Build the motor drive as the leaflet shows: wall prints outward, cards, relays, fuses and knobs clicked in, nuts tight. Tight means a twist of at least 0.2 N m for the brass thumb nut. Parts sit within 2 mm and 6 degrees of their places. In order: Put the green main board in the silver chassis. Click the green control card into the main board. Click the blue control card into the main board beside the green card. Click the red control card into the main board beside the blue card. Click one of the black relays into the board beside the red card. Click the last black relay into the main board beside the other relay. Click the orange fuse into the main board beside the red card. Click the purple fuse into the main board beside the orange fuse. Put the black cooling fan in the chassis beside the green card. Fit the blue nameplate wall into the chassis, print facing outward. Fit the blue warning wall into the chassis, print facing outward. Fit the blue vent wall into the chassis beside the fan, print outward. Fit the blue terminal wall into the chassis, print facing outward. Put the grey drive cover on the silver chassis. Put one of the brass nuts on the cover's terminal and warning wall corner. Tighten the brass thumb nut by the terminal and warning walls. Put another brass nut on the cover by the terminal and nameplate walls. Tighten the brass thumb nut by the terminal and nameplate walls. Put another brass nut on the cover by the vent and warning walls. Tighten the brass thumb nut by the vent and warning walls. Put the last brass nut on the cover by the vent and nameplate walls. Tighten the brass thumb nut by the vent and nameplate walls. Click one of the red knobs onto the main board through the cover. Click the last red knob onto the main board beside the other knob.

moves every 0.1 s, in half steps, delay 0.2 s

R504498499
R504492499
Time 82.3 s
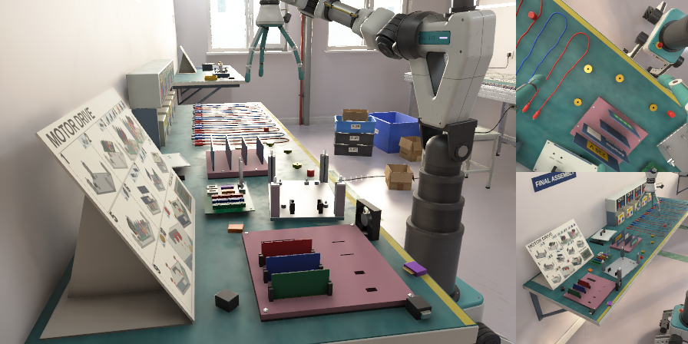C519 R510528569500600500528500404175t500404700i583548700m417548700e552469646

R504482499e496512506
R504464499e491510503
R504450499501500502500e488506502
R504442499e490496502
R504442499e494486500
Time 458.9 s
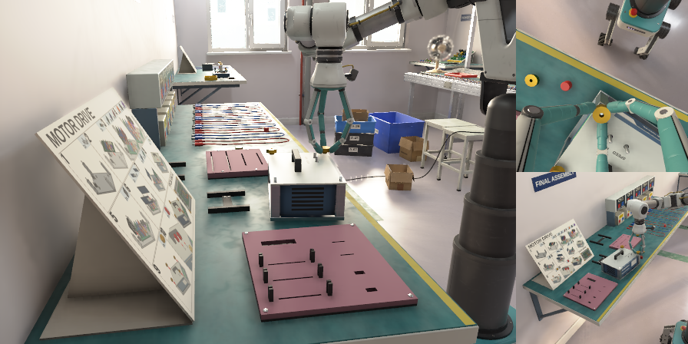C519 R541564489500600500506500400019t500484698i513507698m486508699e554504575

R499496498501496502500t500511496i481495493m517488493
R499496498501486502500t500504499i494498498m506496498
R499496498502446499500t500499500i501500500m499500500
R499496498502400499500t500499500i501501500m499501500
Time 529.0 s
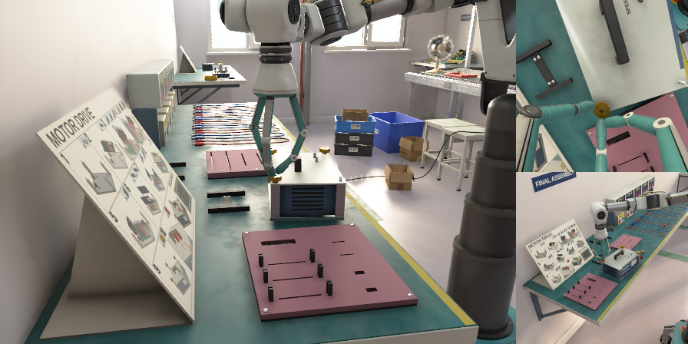C519 R509560439500600500566500425021t500481699i494515693m485507698e544490521

Ri520499505m495503501
Rt500500501i512498503
R502496499500498500500
R502496499500478500500
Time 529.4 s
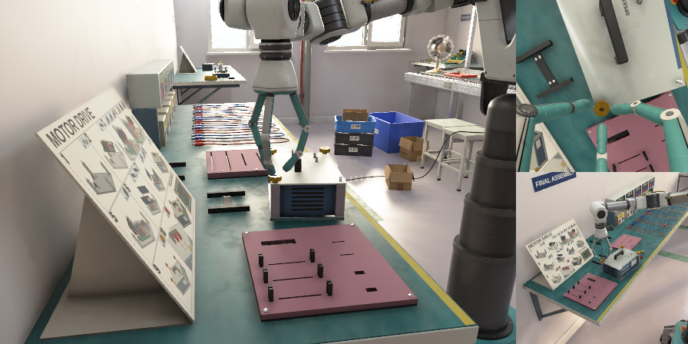C519 R509559439500600500566500425033t500476699i516514698m479512699e544490521

R504496499500454500500i502499500
R504496499501422502500
R504496499501396502500
R502496499501380502500
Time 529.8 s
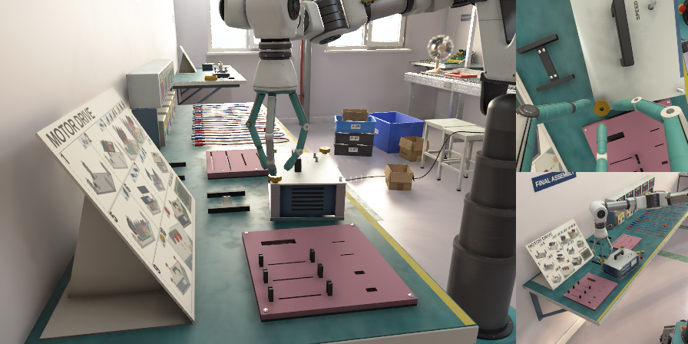C519 R509559439500600500578500437035t500476700i520512699m479512699e544489521

R502498499500374500500
R502498499500374500500
R502496499500374500500
R504496499500374500500
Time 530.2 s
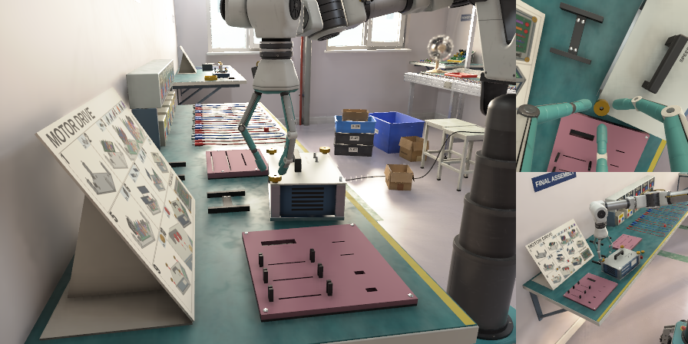C519 R509559439500600500600500502035t500476700i521512699m479512699e544487521

R504496499500374500500
R504496499501390502500
R504496499501412502500
R504496499500444500500
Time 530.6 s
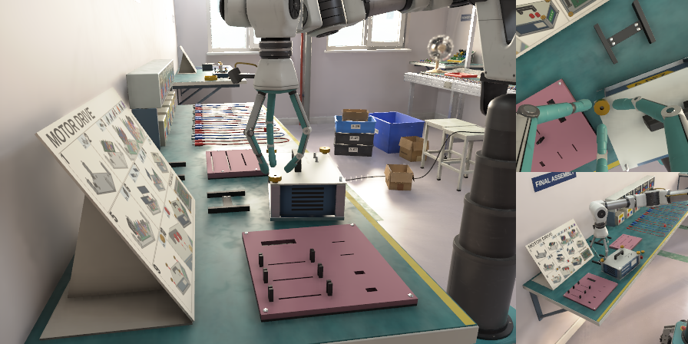C519 R509559439500600500572500570035t500476700i521512699m479512699e543485521

hold
R502498499
hold
hold
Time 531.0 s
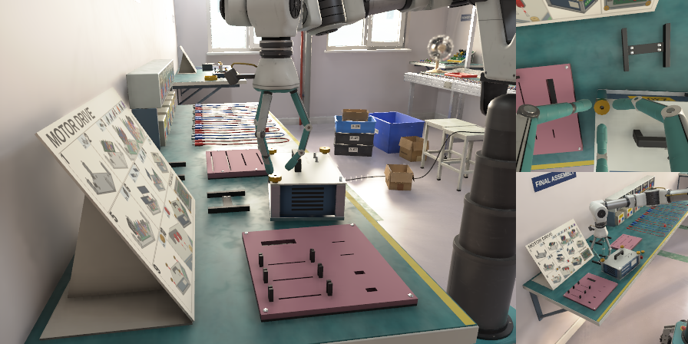C519 R509559439500600500546500589035t500476700i521512699m479512699e543484522

R502510499
R502522499501500502500
R503528501
R502526499
hold
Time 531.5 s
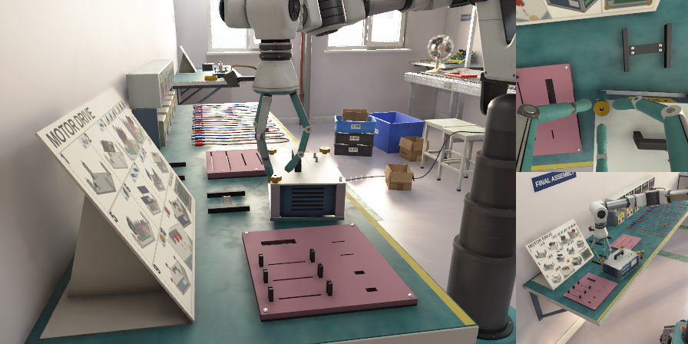C519 R509560439500600500546500589035t500476700i521512699m479512699e543485522

R502508499
hold
hold
hold
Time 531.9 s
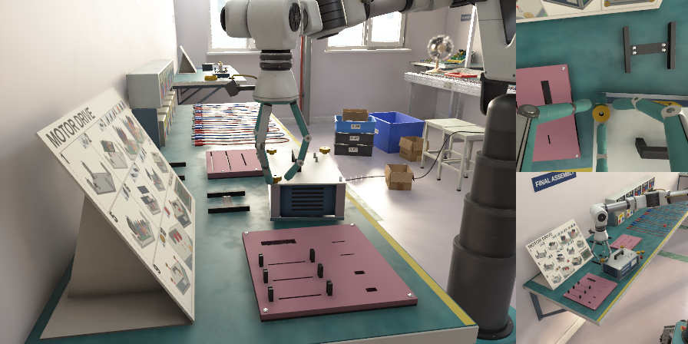C519 R509564439499600500546500589035t500476700i521512699m479512699e544487521

Rt500503500i498499500m502499500
Rt500506500i496498500m504498500
Rm504498500
Rt500505500i496498500m504498500
Rt500501499i496498500m504498500
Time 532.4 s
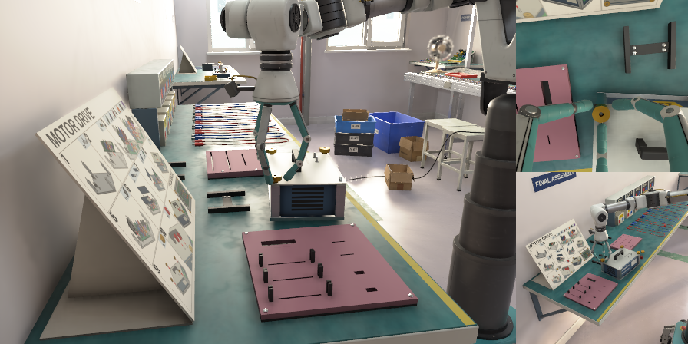C519 R509564439499600500546500589031t500479700i519511699m481511699e544487521

Rt500504499i498499499m503498499
Rt500510497i490494497m511494496
Rt500515495i485491494m516491493
Rt500512496i489493496m513492495
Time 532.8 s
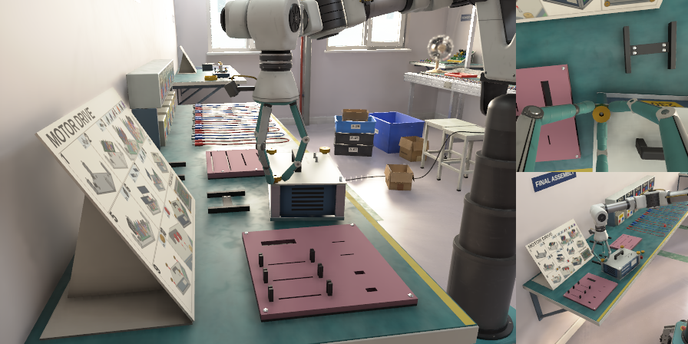C519 R509564439499600500546500589021t500483699i514508698m485509699e544487521

Rt500513495i487493495m515491494
R504496500t500514495i486492494m516491493
Rt500516494i484490493m519489492
Rt500518494i482489492m521488491
R504496500499500498500t500519494i481489492m522487491
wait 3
R504496500500508500500
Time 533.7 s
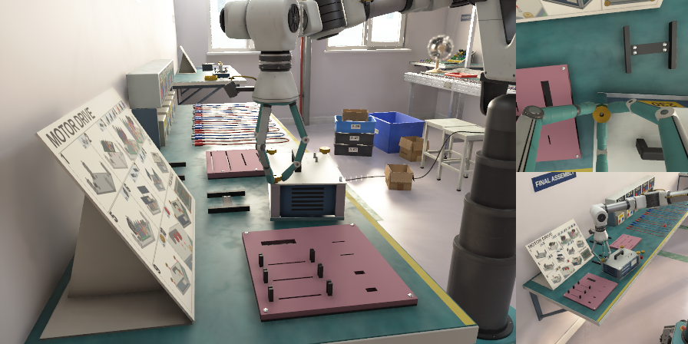C519 R509564439500600500546500589019t500484699i513507698m486508699e544487522

R504496500500516500500
R504496500500522500500
R506496500502524499500
R506496500502524499500
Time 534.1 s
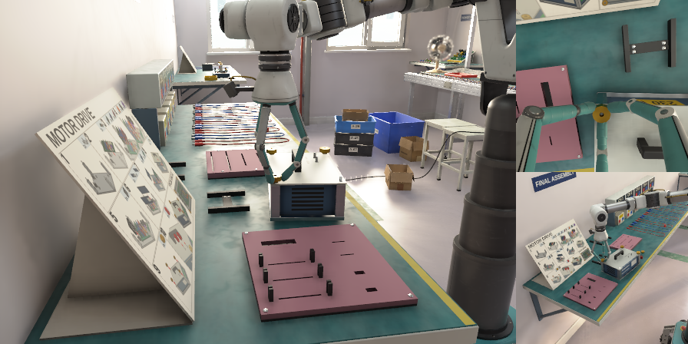C519 R509564439500600500549500587019t500484699i513507698m486508699e544487522

R504496500500524500500i479491491m520486491
R504496500500524500500
R504496500500524500500i477493491m518485491
R504496500500526500500
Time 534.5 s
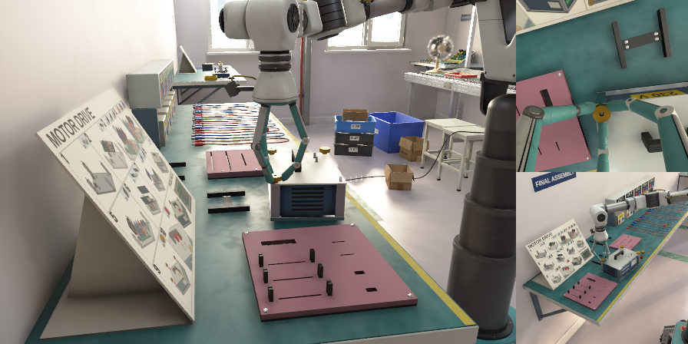C519 R509564439500600500561500579019t500484699i515505698m488509698e544487521

R504496500500526500500i476495491m517483491
R504496500500526500500
R504496500502524499500i476497491m516481491
R504496499502524499500
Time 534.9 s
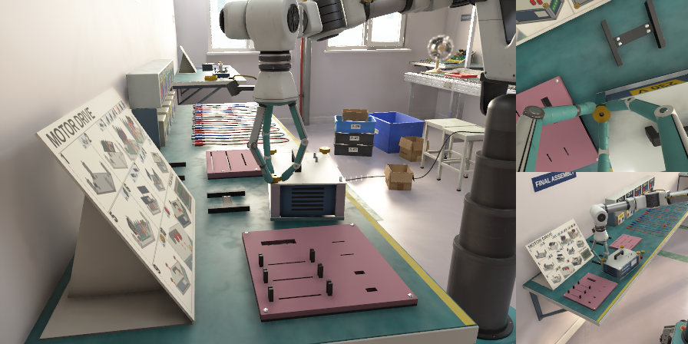C519 R509564439500600500572500569019t500484699i515504698m488510698e544488522

R506496498500524500500i475498491m516480491
R506496500500520500500
R506496500500516500500i474499491m515479491
R504496499500512500500
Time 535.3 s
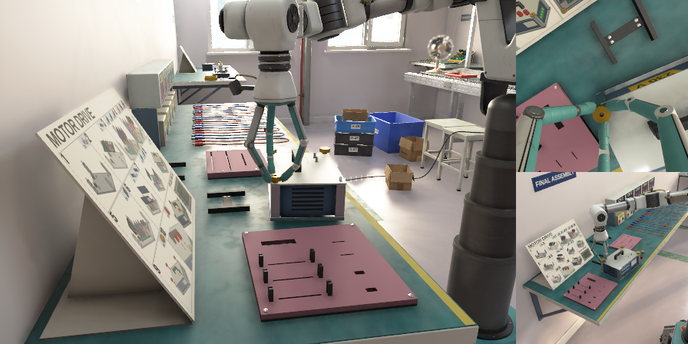C519 R509564439501600500581499559018t500484699i514504698m488510698e544488521

R506496498500510500500t500518494i474500492m515478491
R506496498500510500500
R506496498500510500500i473501491m515477491
R506496498500508500500
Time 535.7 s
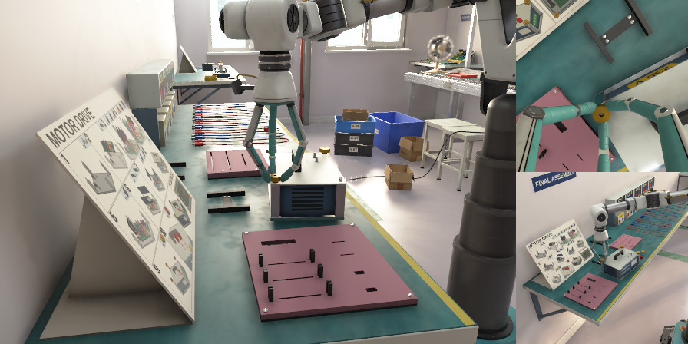C519 R509564439500600500585500552018t500484699i514504698m488510698e544488522

R506496498500508500500
R506496498500508500500i473502491m515476490
R506496498500510500500
R506496498500510500500
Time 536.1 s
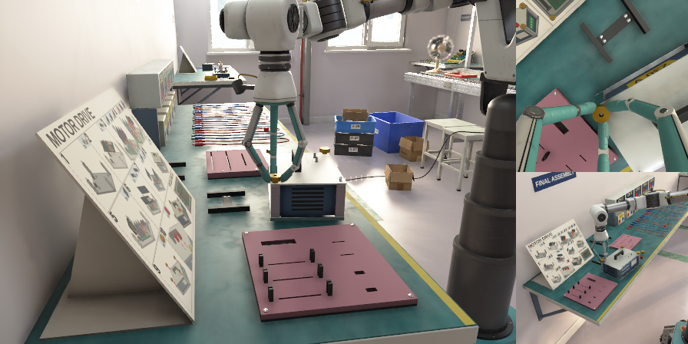C519 R509564439500600500587500549018t500484699i514505698m487510699e544488522

R506496498500510500500i473503491m514476490
R506496498500510500500
R506496498500510500500e502508495
R506496498502510499500
